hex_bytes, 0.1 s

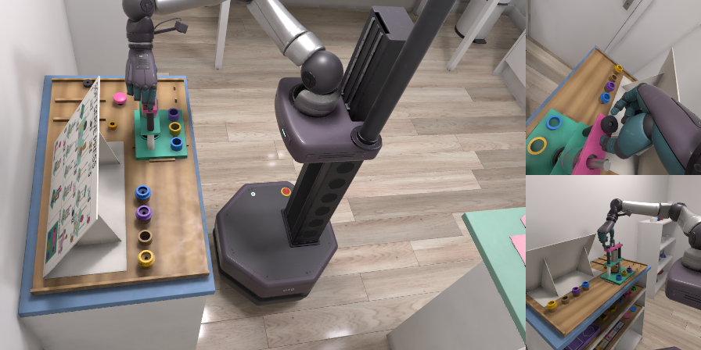R -147 890 870, 0 100 1, 19 1 -98, 24, tips 15 20 124, 15 74 126, 6 43 74, -10 40 66, -21 39 59. Base. Camera 1116, 14 79 59, 98 -17 0

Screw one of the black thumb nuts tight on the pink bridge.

7F67FF7F67F780259CC19800800800800800800800800800800800800800800800800800800
